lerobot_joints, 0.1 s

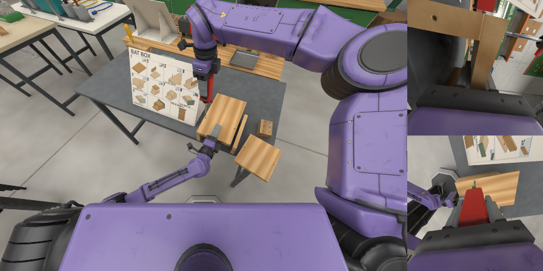R joints 123 8 66 72 93 105 -45, 530 -11 277, -2 -4 -100, 92 -39 0, 46. L joints 10 20 117 108 -79 47 160, 472 -69 79, 91 -42 0, 0 0 100, 22. Torso joints 798. Base. Head 0 60. Camera 117 0 636, 50 0 -87, 0 -100 0
{"right_j1.pos": 122.6, "right_j2.pos": 8.5, "right_j3.pos": 65.9, "right_j4.pos": 72.1, "right_j5.pos": 92.7, "right_j6.pos": 105.4, "right_j7.pos": -45.2, "right_grip.pos": 49, "left_j1.pos": 10.1, "left_j2.pos": 19.6, "left_j3.pos": 116.8, "left_j4.pos": 108.4, "left_j5.pos": -78.9, "left_j6.pos": 47.4, "left_j7.pos": 159.9, "left_grip.pos": 24, "t1.pos": 797.5, "forward.pos": 0.0, "left.pos": 0.0, "turn_left.pos": 0.0, "pan.pos": -0.1, "tilt.pos": 60.3}

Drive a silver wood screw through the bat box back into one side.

{"right_j1.pos": 122.7, "right_j2.pos": 8.5, "right_j3.pos": 66.0, "right_j4.pos": 72.3, "right_j5.pos": 92.7, "right_j6.pos": 105.3, "right_j7.pos": -45.1, "right_grip.pos": 38, "left_j1.pos": 9.9, "left_j2.pos": 19.6, "left_j3.pos": 116.8, "left_j4.pos": 108.1, "left_j5.pos": -80.7, "left_j6.pos": 47.2, "left_j7.pos": 161.9, "left_grip.pos": 0, "t1.pos": 797.6, "forward.pos": 0.0, "left.pos": 0.0, "turn_left.pos": 0.0, "pan.pos": -0.1, "tilt.pos": 60.2}
